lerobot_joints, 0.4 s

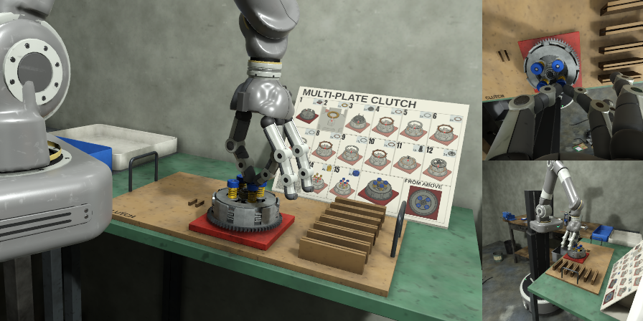R joints -20 15 -21 125 -5 48 59, 481 7 134, 0 0 -100, 20 -98 0, 0, tips 0 -13 176, 30 95 176, 0 10 178, -30 95 176. Torso joints 781. Camera -69 -545 360, 66 71 -25, 74 -66 7
{"j1.pos": -19.8, "j2.pos": 15.4, "j3.pos": -20.7, "j4.pos": 124.6, "j5.pos": -4.6, "j6.pos": 48.3, "j7.pos": 59.3, "grip.pos": 0, "thumb_x.pos": 0.0, "thumb_y.pos": -12.7, "thumb_z.pos": 175.7, "index_x.pos": 30.3, "index_y.pos": 94.7, "index_z.pos": 176.4, "middle_x.pos": 0.0, "middle_y.pos": 9.8, "middle_z.pos": 178.3, "ring_x.pos": -30.3, "ring_y.pos": 95.0, "ring_z.pos": 176.1, "t1.pos": 781.3}

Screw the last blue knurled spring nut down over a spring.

{"j1.pos": -28.1, "j2.pos": 16.1, "j3.pos": -29.8, "j4.pos": 125.2, "j5.pos": -0.6, "j6.pos": 48.0, "j7.pos": 104.0, "grip.pos": 0, "thumb_x.pos": 0.0, "thumb_y.pos": -3.7, "thumb_z.pos": 171.6, "index_x.pos": 30.3, "index_y.pos": 94.6, "index_z.pos": 176.5, "middle_x.pos": 0.0, "middle_y.pos": -5.5, "middle_z.pos": 170.9, "ring_x.pos": -30.3, "ring_y.pos": 94.7, "ring_z.pos": 176.2, "t1.pos": 781.2}
